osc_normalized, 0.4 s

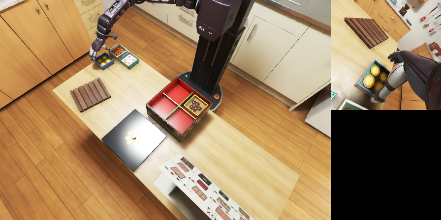R 595 -411 70, 0 0 -100, 100 -7 0, 81, tips 13 -19 99, 18 98 99, 3 98 100, -10 99 97, -23 95 80. Base. Camera 936 394 879, -35 -30 -89, -67 75 2

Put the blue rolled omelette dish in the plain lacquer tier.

[-0.012, -0.018, -0.194, 0.008, -0.011, -0.014, -1.00, 0.000, 0.000, 0.000, 0.000, 0.000, 0.000, 0.000, 0.000, 0.000, 0.000, 0.000, 0.000, 0.000, 0.000, 0.000, 0.000, 0.000, 0.000]
